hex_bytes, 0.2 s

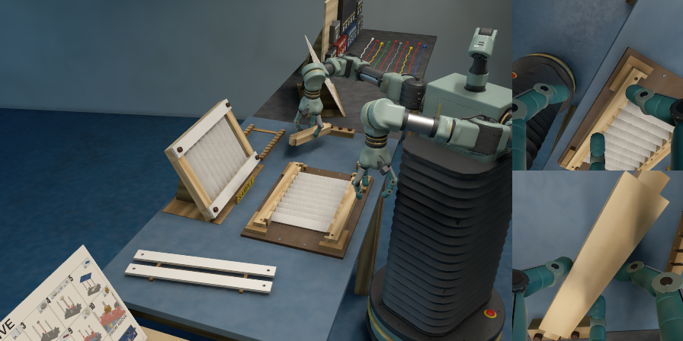R 206 974 2019, -3 100 6, -62 -6 78, 45, tips 0 -38 147, 21 14 146, -24 14 145. L 325 855 1377, 0 100 0, -79 0 -61, 68, tips 0 42 147, 37 -21 146, -36 -21 146. Base. Camera 1886, 0 50 87, 100 0 0

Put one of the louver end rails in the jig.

88967D7EC7E77D79CBCA880080080080080080080080080080080080080080080084F800800800800800800800800800800800800
